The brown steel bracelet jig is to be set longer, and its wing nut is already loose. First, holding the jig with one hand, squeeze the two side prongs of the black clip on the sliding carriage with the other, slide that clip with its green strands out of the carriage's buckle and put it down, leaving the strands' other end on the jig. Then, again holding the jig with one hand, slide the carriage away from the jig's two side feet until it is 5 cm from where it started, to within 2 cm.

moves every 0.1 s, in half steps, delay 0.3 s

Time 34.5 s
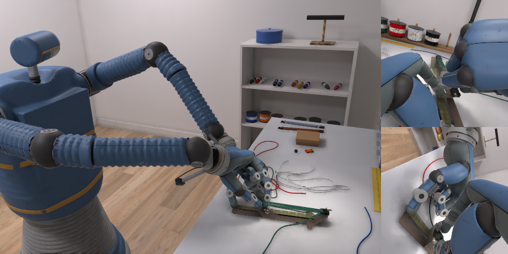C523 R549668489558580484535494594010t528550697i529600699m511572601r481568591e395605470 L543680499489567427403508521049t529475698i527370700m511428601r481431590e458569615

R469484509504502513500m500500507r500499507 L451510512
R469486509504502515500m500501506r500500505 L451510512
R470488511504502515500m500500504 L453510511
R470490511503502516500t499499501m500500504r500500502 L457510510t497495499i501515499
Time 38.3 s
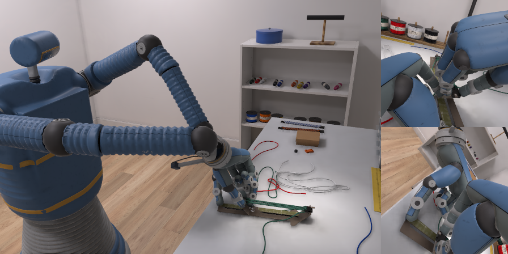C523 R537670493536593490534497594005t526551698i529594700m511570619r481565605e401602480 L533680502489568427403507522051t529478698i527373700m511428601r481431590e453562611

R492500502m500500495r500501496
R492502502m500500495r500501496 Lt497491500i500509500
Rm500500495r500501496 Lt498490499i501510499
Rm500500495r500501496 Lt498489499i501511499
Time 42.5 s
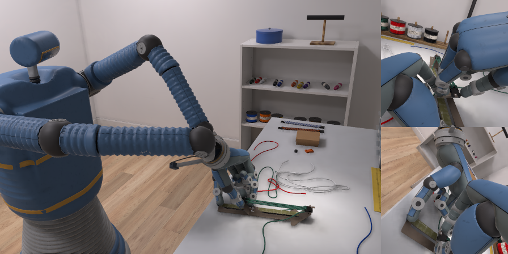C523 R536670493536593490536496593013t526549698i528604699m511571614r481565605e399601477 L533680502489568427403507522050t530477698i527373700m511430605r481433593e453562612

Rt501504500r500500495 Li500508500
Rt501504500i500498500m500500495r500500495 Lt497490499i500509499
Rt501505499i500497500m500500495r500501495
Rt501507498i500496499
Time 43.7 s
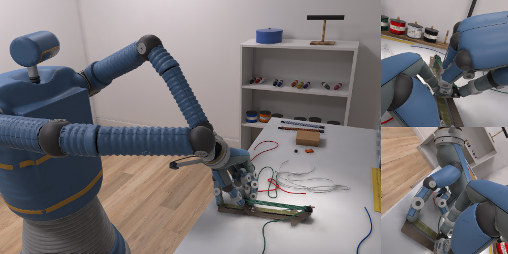C523 R536670492536593490536496593002t526555697i529597699m511570607r481567596e399602477 L533680502488568427403507522051t529477698i527372699m511428601r481431590e453562612

Rt503516496m500501499
Rt503517495i502487496r500500499
hold
Rt503518494i502485495m500500498r500501498
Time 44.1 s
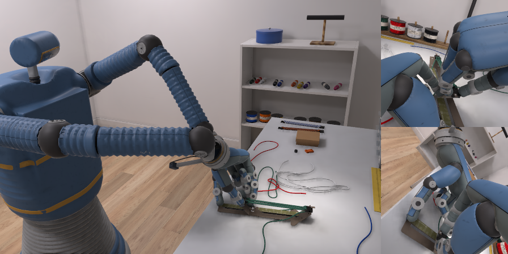C523 R536670492536593490536496593002t526555697i530596699m511570607r481567595e399602476 L533680502488568427403507522051t529477698i527372699m511428601r481431590e453562612

hold
Rt504520494i503484495m500500498
R495504504502500499500i503483495r500500499
R492506502506500498500t504521493i503482494m500500498
R492508502508500498500
R492512500510500497500t505523493i503480493m500501498r500501498
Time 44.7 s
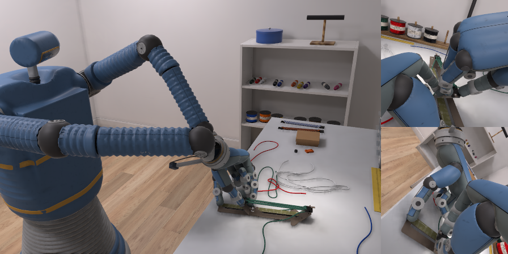C523 R536670492536593490536496593002t525556697i530596699m511571605r481568593e399602476 L533680502488568427403507522051t529477698i527372699m511428601r481431590e453562612

R492514502512500497500
R492516502512500497500
R490518503510498497500
R491520505508498498500
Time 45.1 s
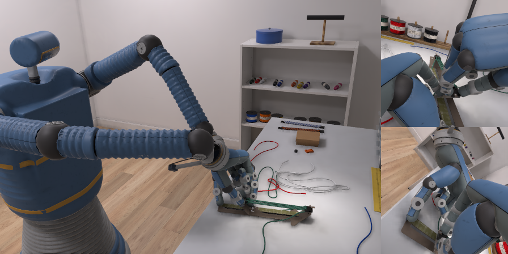C523 R536670492537592493536492593002t525556697i529596699m512572602r481568591e398603474 L533680502488568427403507522051t529477698i527372699m511428601r481431590e453562612

R492524507
R494524508
R495524510t505522493i504479493m500500499r500500499
R495524510
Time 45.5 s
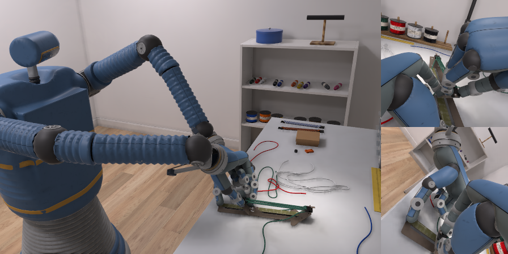C523 R536670492539592497536487592002t524557697i529596699m512572602r481569591e397605472 L533680502488568427403507522051t529477698i527372699m511428601r481431590e453563612

hold
hold
R495526510499498502500
R494530508497498503500
R492532509
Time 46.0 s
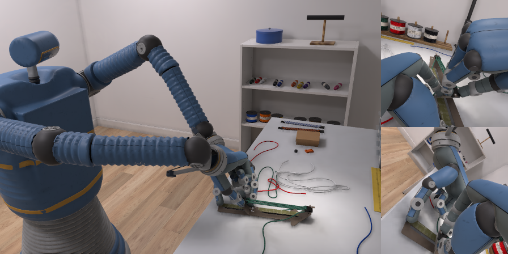C523 R536670492540592498537486592002t524557697i530597699m512572601r481569590e396605472 L533680502488568427403507522051t529477698i527372699m511428601r481431590e453563612

R492534509497498503500
R492536509
R493538510497496503500
hold
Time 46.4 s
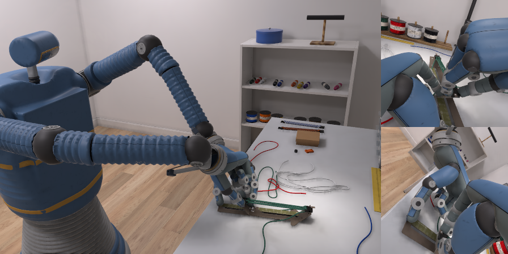C523 R536671492539592496537488592001t523558697i530597699m512572601r481569590e397605472 L533680502488568427403507522051t529477698i527372699m511428601r481431590e453563612

Lt498487499i501512500m500500501
Lt499480497i502520498m500500502r500500501
Lt499475496i503525497m500500501
R493538510501498502500 Li502524497
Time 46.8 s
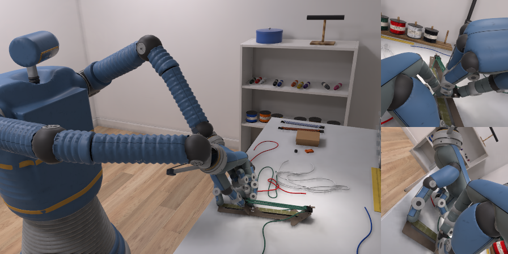C523 R536671492539592495537489592001t523558696i529597699m512572601r481569590e396604472 L533680502489568427403507522050t529477698i527372700m511428602r481431590e453563612

R493538510502498501500 Li502523497m500500499r500500499
Lt499477497i502521498
R493536510 Lt499478497i502520498
R492536509 Lt498479497i501519498
R492536509499496504500 Lt498480497i501518498
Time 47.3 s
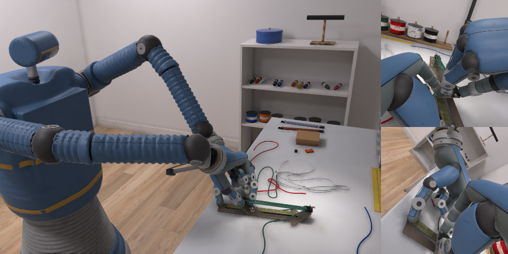C523 R535671492539592495537489592001t523558696i529597699m512572601r481569590e396605471 L532680502489568427403507522049t529476698i527373700m511428602r481431590e453563612

Lt498481497i501517498
Lt498482498
Li501516499
R492536509499496502500
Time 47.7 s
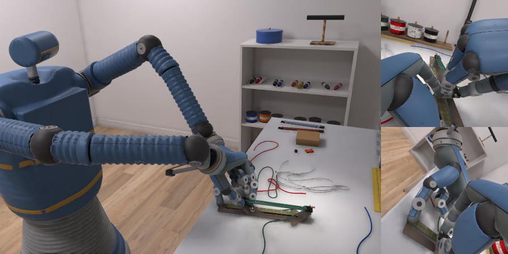C523 R535671492540592496537488592001t523558696i529598699m512572601r481569590e396604471 L533680502489568427403507522049t529476698i527374700m511428602r481431590e453563612

Lt498482498i501515499
hold
hold
R494530508
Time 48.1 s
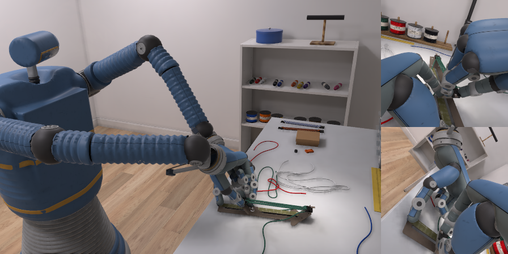C523 R535671492540592495537489592001t523558696i529598699m512572601r481569590e396604471 L533680502489568427403507522050t529477698i527374700m511428602r481431590e453563612

R493526510503496503500 Lt498483498
R493522512505496503500
R494518514508498500500
R494516516510498499500
R495516518510498499500
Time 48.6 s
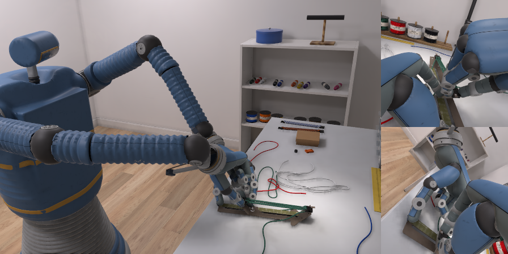C523 R535671492539592496537489592001t523558696i529598699m512572601r481569590e396605471 L533680502489568427403507522050t529477698i527374700m511428602r481431590e453563612

R495516520508496500500
R496518522
hold
hold
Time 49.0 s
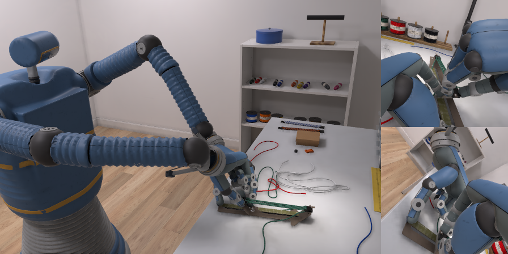C523 R535670492540592499537485592002t522557697i530597699m512572601r481569590e395605470 L533680502489568427403507522050t529477698i527374700m511428602r481431590e453563612

hold
L494510500
hold
hold
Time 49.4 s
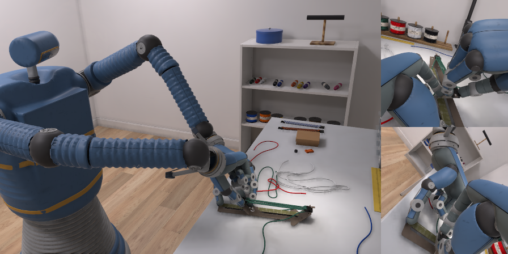C523 R535670492541591500537483591002t522556697i530596699m512572601r481569590e395606470 L533680502489568427403507522050t529477698i527374700m511428602r481431590e453562612

hold
R497520520497496503500 Lt499486499i501512499
R499520517491496505500 L494510502t498489499i500509499
R499522517487496506500 Lt498491499i500507499e506520492
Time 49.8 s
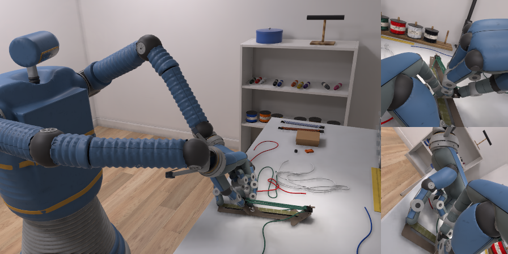C523 R535670492540591500537484591002t522555697i530595699m512572601r481569590e395606470 L533680502489568427403507522050t529477698i527373700m511428602r481431590e453562612

R500522515487498506500
R498522513489498505500
R497522511 Lt498490499i500510500
Lt499488499i501513500
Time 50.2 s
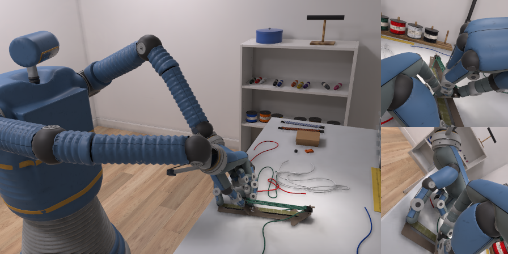C523 R536670492539592495537489592002t523556697i530596699m512572601r481569590e397604473 L533680502488568427403507522050t529477698i527372699m511428602r481431590e453563612

hold
Li501512499
R495522510504496501500 Lt498488499
hold
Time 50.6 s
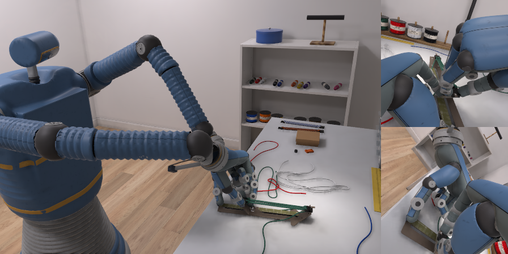C523 R536670492538592492537492592002t524555697i530595699m512572601r481569590e398603474 L533680502489568427403507522050t530477698i527373700m511428602r481431590e453563611

hold
hold
R495520510
R495514510498498501500
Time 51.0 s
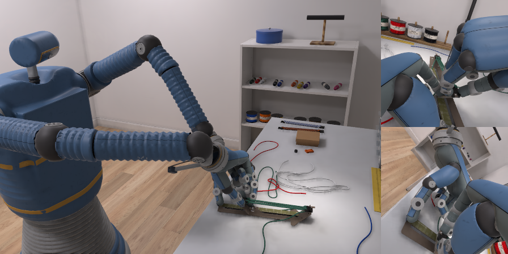C523 R536670492538592494537491593002t524556697i530596699m512572601r481569590e398604474 L533680502489568427403507522050t530477698i527373700m511428602r481431590e453563611

R496508507494498502500
R496502507491498505500
R497498505491498505500t504518495i502485495
R497498505493498504500t501506498i501495498 L494508502i500510500
Rt499499500i500501500 Lt498488499
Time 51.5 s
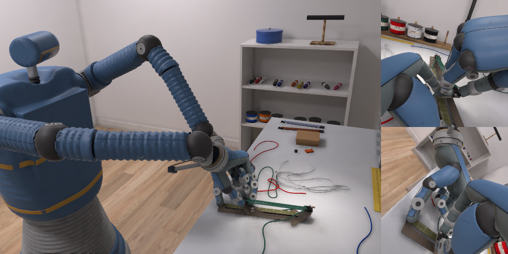C523 R536670492538592493537492593002t524556697i530596699m512572601r481569590e397603474 L533680502489568427403507522050t530477698i527373700m511428602r481431590e453563612

Rt499498500i500502500 Li500510499
R494500502498500501500t499499500i499502500
R494500502 Lt498489499
Ri500501500
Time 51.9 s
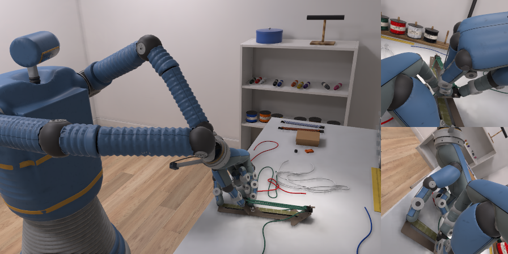C523 R536670493536593490536496593005t524553698i530597699m512572601r481569590e399602477 L533680502489568427403507522051t530477698i527373700m511428602r481431590e453562611

R496496501
R500496500499500498500i500501500
R504498499498498492500t500500499
R506500498497498484500e495524483
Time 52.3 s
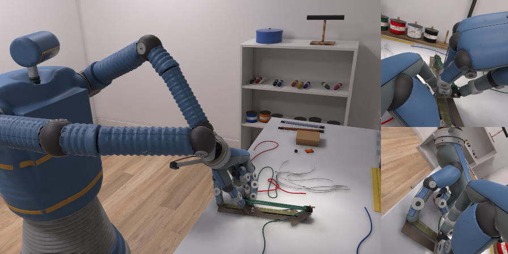C523 R536670493536593490536497593007t524552698i529598699m512572601r481569590e399602477 L533680502488568427403507522051t530477698i527373700m511428602r481431590e453562612

R506502498496498478500
R504504499495498476500i500498500
R502504499497498476500
R498504501498496480500t503500501i499502501m499498518r500496516
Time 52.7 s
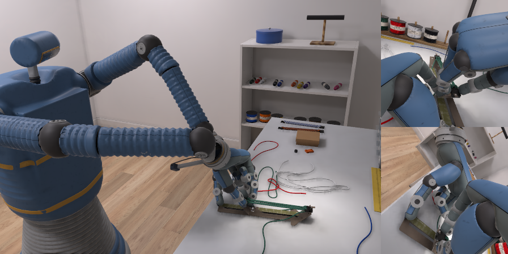C523 R538670492540591489535496594008t524552697i529599699m512572601r481569590e397602474 L533680502488568427403507522051t530477698i527373700m511428602r481431590e453562611

Rt503503500i499500500m499498515r500496513
R498500501500498492500t502505499i500498499m500500504r500499504
Rt501503499i500498499m500500495
R497496503t501505499i500496499m500500495r500501495
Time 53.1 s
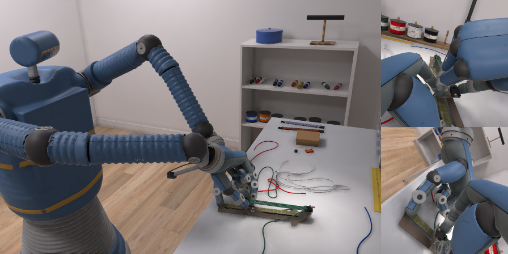C523 R539671492550586487534494594008t525551697i529600700m511569612r482565599e393603467 L533680502489568427403507522051t530477698i527373700m511428602r481431590e453562611

Rt502513497i502489497m500500496r500501497
Rt502522494i503481494m500501496r500501497
Rt502524493i503480494m500500496r500501496
Ri503479493m500501496r500501496
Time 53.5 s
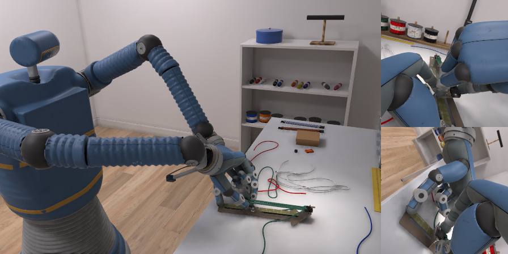C523 R539671491552585487533494594005t526553697i529598699m511570609r481566597e391604465 L533680502489568427403507522051t530477698i527373700m511428602r481431590e453562611

Rt503523493m500501496r500501497
Rm500501497r500502498
R499496502r500501498
hold
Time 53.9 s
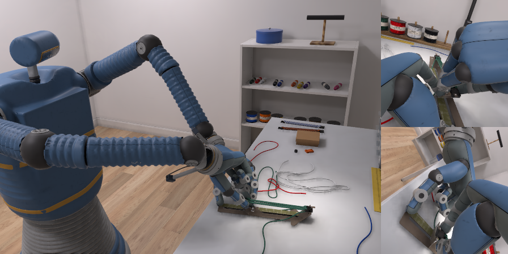C523 R539671491552585488533493594004t526554697i529597699m511572603r481568592e391604465 L533680502489568427403507522051t530477698i527373700m511428602r481431590e453562611

R502496501
R504496501
R508496500
R512496499
R516496497 Lt498488499i500511500
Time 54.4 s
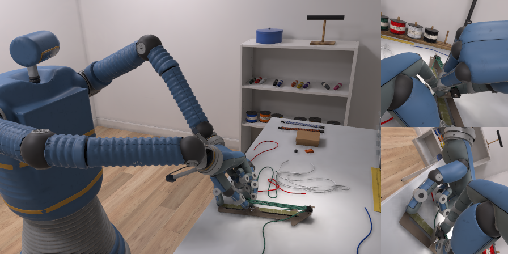C523 R539671491552585488533493594005t526554697i529597699m511572602r481569590e391604465 L533680502489568427403507522051t530477698i527373700m511428602r481431590e453562611

R518498497 Lt498487498i501513499
R521498494 Lt498486498i501515499
R521498494 Lt498485498i501519498
R519498493 Lt498483498i501523498
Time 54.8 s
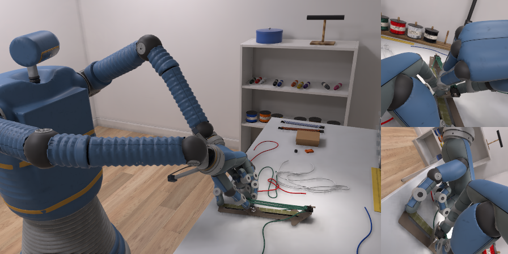C523 R541671491551585488533493594005t527554697i529597699m511572602r481569590e394605468 L533680502489568427403507522051t530476698i527370700m511428602r481431590e453562611

R513498494 Lt499483498i502525498
Lt498482498
Lt498484498i502524498
Lt498485498i502523498
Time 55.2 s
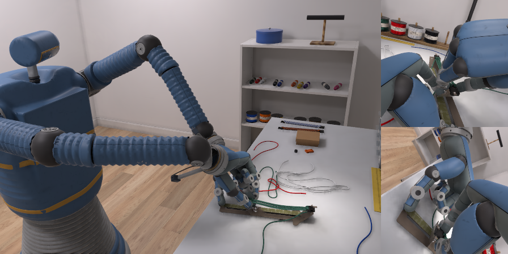C523 R543671490551585488533493594004t531554697i529597699m511572602r481569590e396606472 L533680502489568427403508521049t530474698i526369700m511428602r481431590e452562611

Lt498486498i502522498
Lt498484498i502526498
Lt499478496i503532496
R500498500 Lt499477496i503533496
R501498502499498498500 Li503531496
R502498506499496498500 Lt499478496i503530496
R504498507499492498500 Lt498479497i502529497
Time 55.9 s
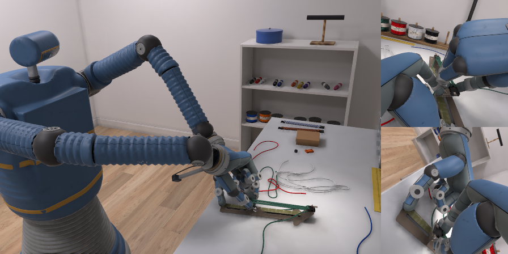C523 R543671490551585488533494594004t531555697i529597699m511572602r481569590e396606472 L534680502490568427403508521049t530473698i527369700m511428602r481431590e452562611

R505496509499490498500
R505498509499490498500 Lt498480497i502527497
R502502508499494498500
R501504502499502498500 Lt499482497i503526497
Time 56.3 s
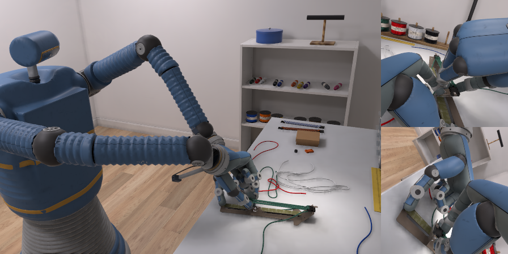C523 R543671490551585488532494595004t531554697i529597699m511572602r481569590e396606472 L534680502490568427403508521048t530473698i527369700m511428602r481431590e452562611

R499504498499510498500 L487510499t499483497i503525497
R498502492499516498500 Lt498484497
R497502488501518498500 Li502525498
R497498488
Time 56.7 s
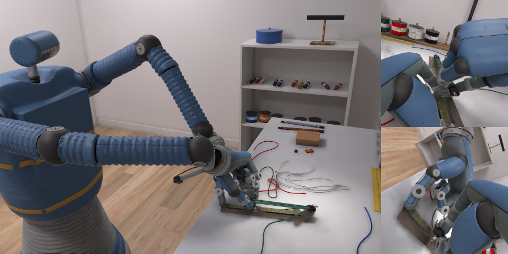C523 R544671491552585490529494596004t532554697i529597699m511572602r481569590e398607474 L534680502490568427403508521048t529472698i526369700m511428602r481431590e452562610

R497496490 L488508501
R500496494499498498500
R502496499500492500500
R502498499500490500500
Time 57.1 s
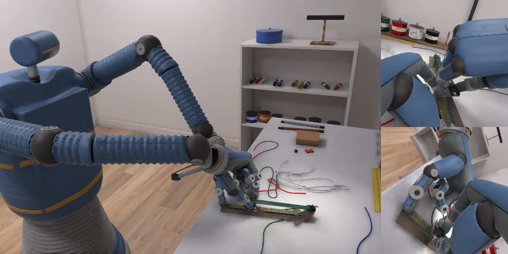C523 R543671490551585486537494593004t530555697i529598699m511572602r481569590e395604470 L534680502490567427402508521048t530473698i527369700m511428602r481431590e452562610

L485510500
R502500499 L486510502
hold
L487510499
